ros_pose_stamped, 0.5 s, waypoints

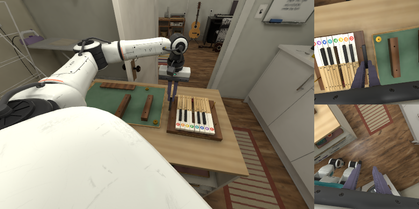R 310 -290 1075, 0 0 -100, -1 -100 0, 40. L 479 349 956, -1 0 -100, -62 78 1, 10. Base. Head 48 44. Camera 125 61 1349, 48 53 -70, 75 -67 0
right_pose: {position: {x: 0.3103, y: -0.2901, z: 1.0752}, orientation: {x: -1.000, y: 0.003, z: -0.001, w: 0.002}}
right_gripper: {position: 0.0398}
left_pose: {position: {x: 0.4790, y: 0.3492, z: 0.9556}, orientation: {x: 0.329, y: -0.944, z: -0.003, w: 0.005}}
left_gripper: {position: 0.0103}
base: {forward: 0.0000, left: 0.0000, turn_left: 0.000}
head: {pan: 0.842, tilt: 0.771}

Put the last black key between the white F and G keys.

right_pose: {position: {x: 0.3104, y: -0.2901, z: 1.0749}, orientation: {x: -1.000, y: 0.003, z: -0.001, w: 0.002}}
left_pose: {position: {x: 0.5519, y: 0.2473, z: 0.9357}, orientation: {x: 0.325, y: -0.946, z: -0.001, w: -0.001}}
left_gripper: {position: 0.0003}
base: {forward: -0.0001, left: 0.0000, turn_left: 0.000}
